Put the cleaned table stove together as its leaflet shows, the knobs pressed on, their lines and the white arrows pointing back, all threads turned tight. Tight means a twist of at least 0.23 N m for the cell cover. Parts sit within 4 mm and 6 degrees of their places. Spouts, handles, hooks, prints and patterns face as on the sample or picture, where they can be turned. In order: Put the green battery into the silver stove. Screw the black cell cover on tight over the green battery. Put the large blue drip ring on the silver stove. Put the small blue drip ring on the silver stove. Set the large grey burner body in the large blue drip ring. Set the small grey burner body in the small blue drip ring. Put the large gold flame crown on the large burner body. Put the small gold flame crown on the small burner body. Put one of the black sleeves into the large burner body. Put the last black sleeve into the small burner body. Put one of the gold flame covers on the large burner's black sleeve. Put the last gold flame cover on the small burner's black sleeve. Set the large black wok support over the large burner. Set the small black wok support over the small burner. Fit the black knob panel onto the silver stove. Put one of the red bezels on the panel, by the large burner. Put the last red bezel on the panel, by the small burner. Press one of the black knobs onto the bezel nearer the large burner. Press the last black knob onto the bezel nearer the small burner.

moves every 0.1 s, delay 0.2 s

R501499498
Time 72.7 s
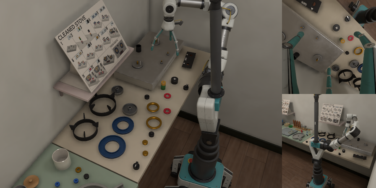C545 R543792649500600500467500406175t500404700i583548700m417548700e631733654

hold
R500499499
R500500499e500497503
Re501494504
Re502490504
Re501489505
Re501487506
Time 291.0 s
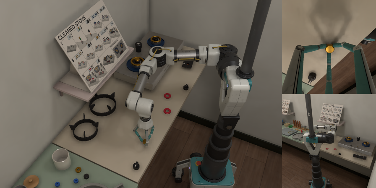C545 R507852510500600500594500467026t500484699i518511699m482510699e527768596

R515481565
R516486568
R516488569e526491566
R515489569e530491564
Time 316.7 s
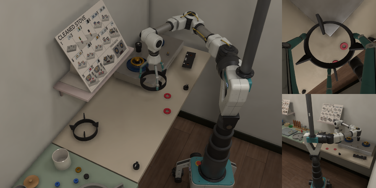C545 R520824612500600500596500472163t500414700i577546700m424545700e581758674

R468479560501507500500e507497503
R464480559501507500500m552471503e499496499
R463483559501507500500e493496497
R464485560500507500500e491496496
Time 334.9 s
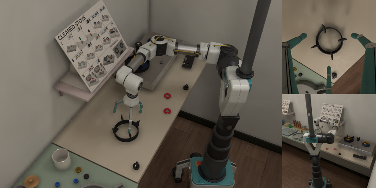C545 R482826529489599506590513459160t500414699i575543700m425543700e528758605

R499514499
hold
R501502499
hold
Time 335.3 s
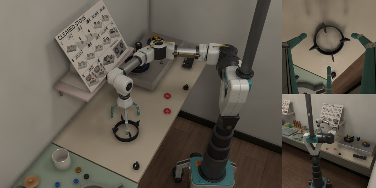C545 R479833529500600500592500460161t500413700i575544700m425543699e527763604

hold
hold
R501509499
R501520499
R501536499
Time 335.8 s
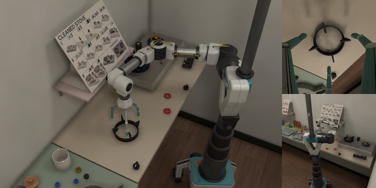C545 R479833529500600500592500460161t500413700i575544700m425544699e527764604

R501545499
R501543499
R501533499
R501519499
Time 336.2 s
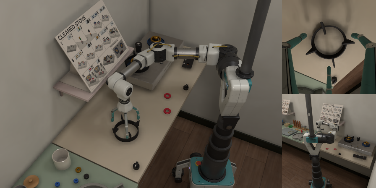C545 R479843529500600500592500460161t500413700i575544700m425544699e527769604

hold
R501503499
hold
hold
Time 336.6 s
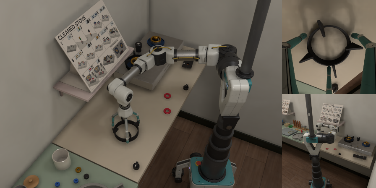C545 R479852529500600500592500460161t500413700i575544700m425544699e528773604

hold
Rt500505500i496498500m504497500
hold
Rt500505500i497498500m504498500
Rt500505500i497498500m504498500
